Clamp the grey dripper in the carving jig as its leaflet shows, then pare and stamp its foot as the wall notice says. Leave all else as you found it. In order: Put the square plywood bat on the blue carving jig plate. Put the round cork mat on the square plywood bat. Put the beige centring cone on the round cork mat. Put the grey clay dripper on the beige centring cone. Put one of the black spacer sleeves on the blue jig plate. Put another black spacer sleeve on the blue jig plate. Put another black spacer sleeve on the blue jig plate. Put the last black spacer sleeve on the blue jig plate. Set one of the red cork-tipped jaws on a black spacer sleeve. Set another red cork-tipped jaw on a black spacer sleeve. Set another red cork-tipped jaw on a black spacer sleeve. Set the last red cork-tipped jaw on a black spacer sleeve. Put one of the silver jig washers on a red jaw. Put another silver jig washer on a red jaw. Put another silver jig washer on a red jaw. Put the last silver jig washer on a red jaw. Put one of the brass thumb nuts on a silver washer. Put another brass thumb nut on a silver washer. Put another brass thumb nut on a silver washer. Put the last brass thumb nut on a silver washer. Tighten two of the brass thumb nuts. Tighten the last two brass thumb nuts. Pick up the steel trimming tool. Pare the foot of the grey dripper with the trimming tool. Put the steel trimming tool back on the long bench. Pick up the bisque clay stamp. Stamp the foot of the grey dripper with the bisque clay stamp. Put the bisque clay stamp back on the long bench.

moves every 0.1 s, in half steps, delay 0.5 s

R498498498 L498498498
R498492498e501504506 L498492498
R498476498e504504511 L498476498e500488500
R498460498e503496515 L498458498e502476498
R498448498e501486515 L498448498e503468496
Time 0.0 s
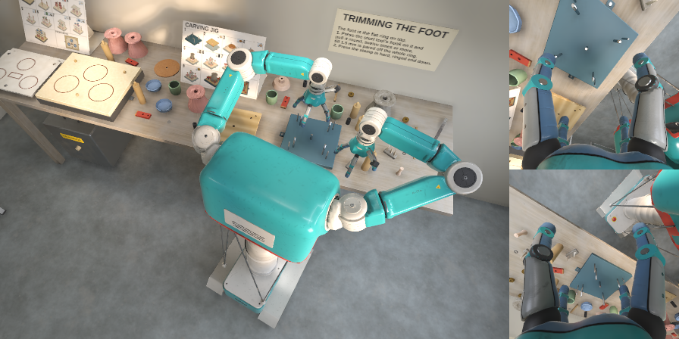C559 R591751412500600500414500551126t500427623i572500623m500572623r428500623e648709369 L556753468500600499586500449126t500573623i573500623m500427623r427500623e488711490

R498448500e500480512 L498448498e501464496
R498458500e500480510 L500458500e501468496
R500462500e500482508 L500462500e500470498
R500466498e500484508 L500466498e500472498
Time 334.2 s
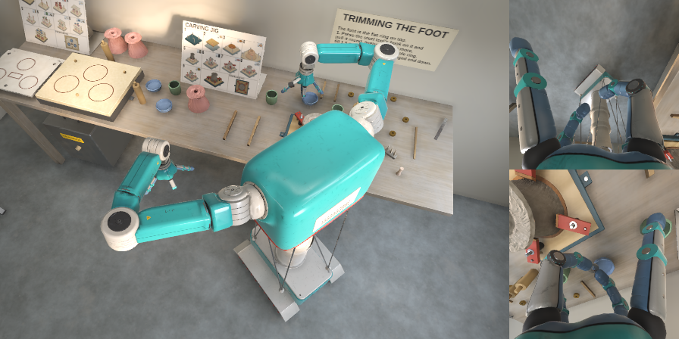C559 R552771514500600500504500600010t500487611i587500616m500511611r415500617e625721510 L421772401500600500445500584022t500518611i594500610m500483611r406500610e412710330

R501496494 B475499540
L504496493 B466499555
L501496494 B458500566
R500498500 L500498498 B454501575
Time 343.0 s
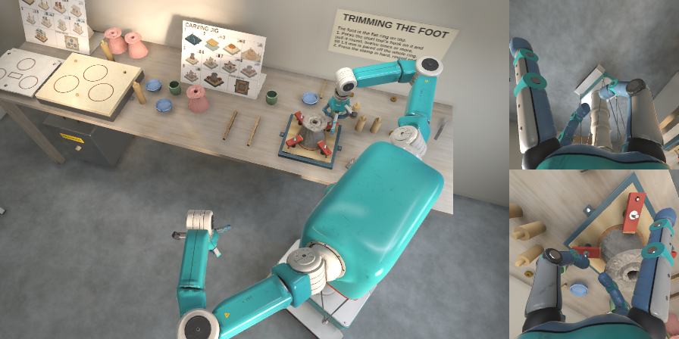C559 R591772482502600501404502527022t500482611i594500611m500518611r404500609e662710479 L461772339500600500429500570022t500518611i594500610m500483611r406500610e467709267

R527496509i502500498
R509498504i504500496
hold
hold
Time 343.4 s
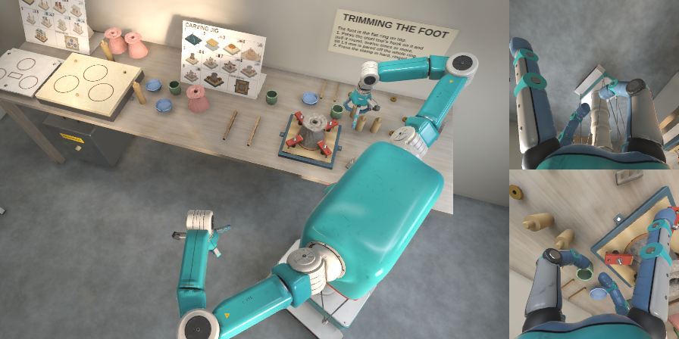C559 R611772488500600500404500527022t500482611i592500612m500518611r404500609e676695464 L461771339500600500429500570022t500518611i594500610m500483611r406500610e467709267

hold
hold
hold
hold
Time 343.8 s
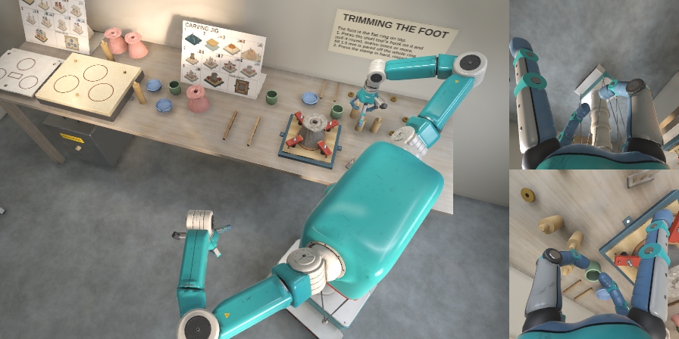C559 R615771489500600500404500526022t500482611i592500613m500518611r404500609e677692461 L461772339500600500429500570022t500518611i594500610m500483611r406500610e467709267

hold
B496500498
B485500490
R503498496 B471501478
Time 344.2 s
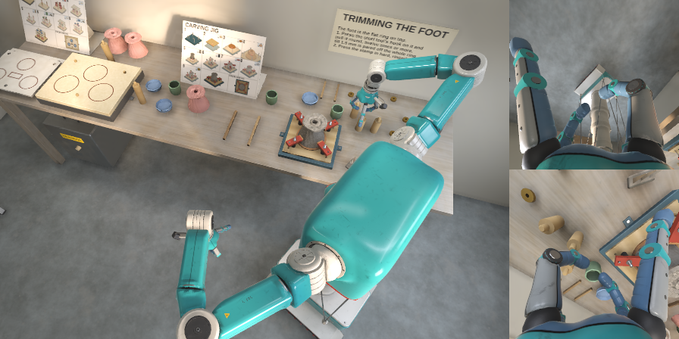C559 R615771489500600500404500526022t500482611i592500612m500518611r404500609e677692461 L461772339500600500429500570022t500518611i594500610m500483611r406500610e467709267

R507496493 L507494495 B458501466
B448501459
B443500453
R502498498 B444499451
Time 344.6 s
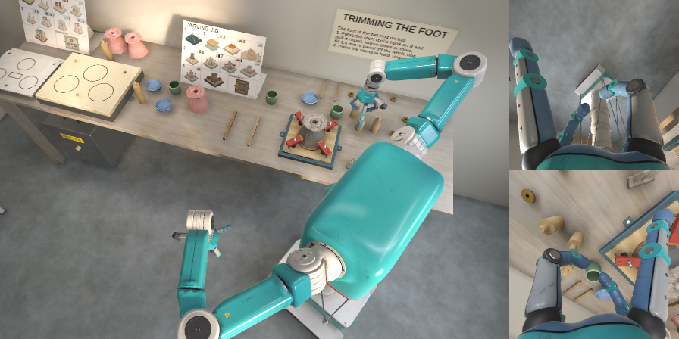C559 R616772489500600500404500527022t500482611i592500612m500518611r404500609e677692461 L462772338500600500429500570022t500518611i594500610m500483611r406500610e468709266

R500498500 B449499451
B457499453
B470498462
B486498472
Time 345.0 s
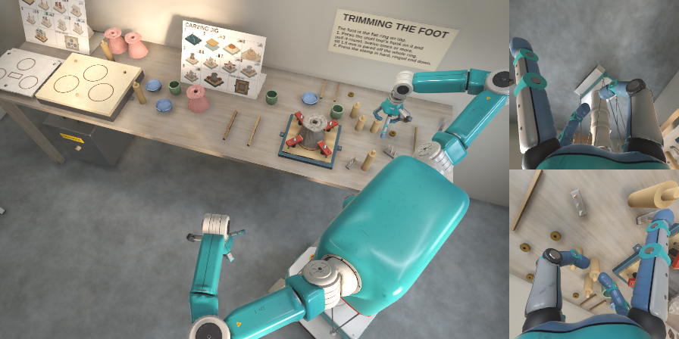C559 R641772471500600500406500535022t500482611i592500612m500518611r404500609e697692442 L475771335500600500435500576022t500518611i594500610m500483611r406500610e474709263

B502498479
B516499486
R495498503 L498500500 B529499488
B541499488
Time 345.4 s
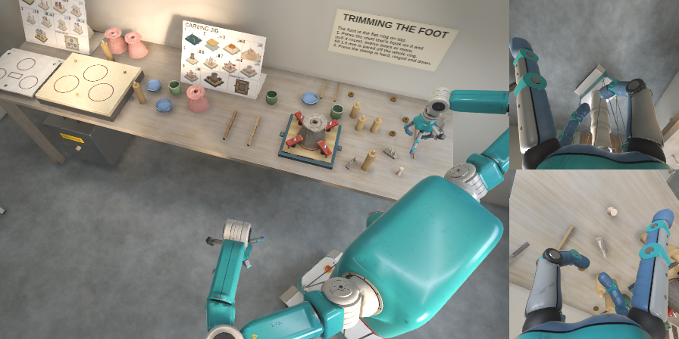C559 R668771451500600500410500543022t500482611i592500612m500518611r404500609e723692412 L490771330499600500443499582022t500518611i594500610m500483611r406500610e482709259

B551500486
B558500481
R500498500 L498498502 B562500475
B564499473
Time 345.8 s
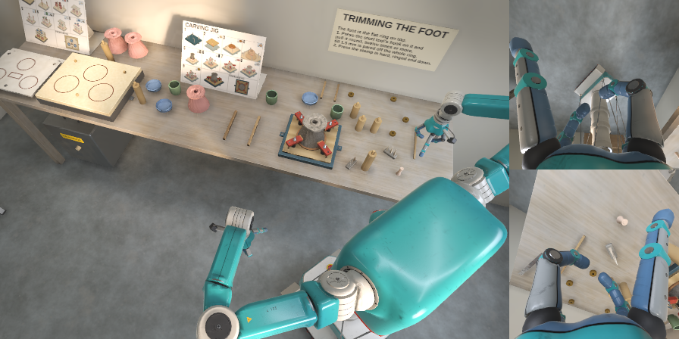C559 R674771451500600500413500549022t500482611i592500612m500518611r404500609e727692408 L488771342499600500448500586022t500518611i594500610m500483611r406500610e478710269

B562498474
B558498477
B550498484
B540497492
